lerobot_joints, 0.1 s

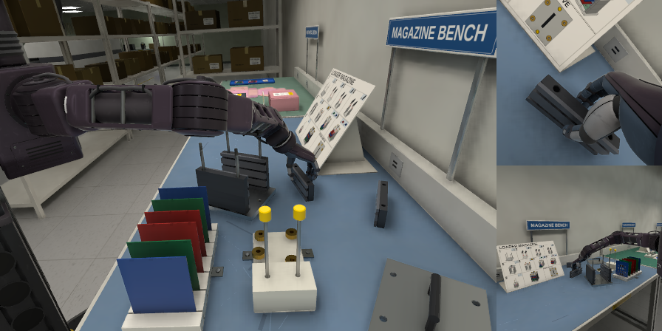R joints 94 64 -115 87 -125 52 -106, 557 -405 36, 0 0 -100, 85 -53 0, 30, tips 13 18 105, 17 61 106, 4 60 105, -11 60 102, -23 62 92. Torso joints 617. Base. Camera -34 -817 415, 62 66 -43, 71 -71 -6
{"j1.pos": 93.9, "j2.pos": 64.0, "j3.pos": -114.6, "j4.pos": 86.9, "j5.pos": -125.3, "j6.pos": 51.6, "j7.pos": -106.4, "grip.pos": 37, "thumb_x.pos": 12.9, "thumb_y.pos": 18.2, "thumb_z.pos": 104.6, "index_x.pos": 17.4, "index_y.pos": 60.7, "index_z.pos": 105.8, "middle_x.pos": 3.6, "middle_y.pos": 60.2, "middle_z.pos": 105.2, "ring_x.pos": -11.0, "ring_y.pos": 60.3, "ring_z.pos": 102.3, "little_x.pos": -22.7, "little_y.pos": 62.2, "little_z.pos": 91.6, "t1.pos": 617.0, "forward.pos": 0.0, "left.pos": 0.0, "turn_left.pos": 0.0}

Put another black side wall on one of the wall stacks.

{"j1.pos": 93.4, "j2.pos": 63.8, "j3.pos": -114.7, "j4.pos": 86.8, "j5.pos": -125.8, "j6.pos": 51.3, "j7.pos": -105.9, "grip.pos": 37, "thumb_x.pos": 12.6, "thumb_y.pos": 18.6, "thumb_z.pos": 104.6, "index_x.pos": 17.3, "index_y.pos": 60.6, "index_z.pos": 105.8, "middle_x.pos": 3.6, "middle_y.pos": 60.3, "middle_z.pos": 105.2, "ring_x.pos": -11.0, "ring_y.pos": 60.3, "ring_z.pos": 102.2, "little_x.pos": -22.7, "little_y.pos": 62.2, "little_z.pos": 91.6, "t1.pos": 616.8, "forward.pos": 0.0, "left.pos": 0.1, "turn_left.pos": 0.0}
